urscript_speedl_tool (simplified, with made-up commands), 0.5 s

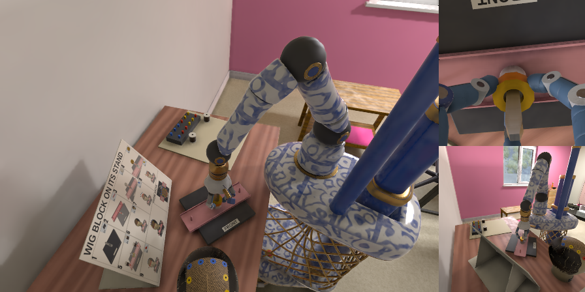R 8 760 474, 0 100 -1, -100 0 3, 33, tips 0 -23 146, 22 13 146, -21 13 146. Base. Camera 823, 2 71 70, 100 -2 0

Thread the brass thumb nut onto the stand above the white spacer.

speedl(in_tool([0.003, 0.001, 0.001, -0.01, 0.00, 2.12]), a=5)
rq_move(222)
set_thumb([0.000, 0.000, 0.000])
set_index([0.000, 0.000, 0.000])
set_middle([0.000, 0.000, 0.000])
set_base([0.000, 0.000, 0.000])
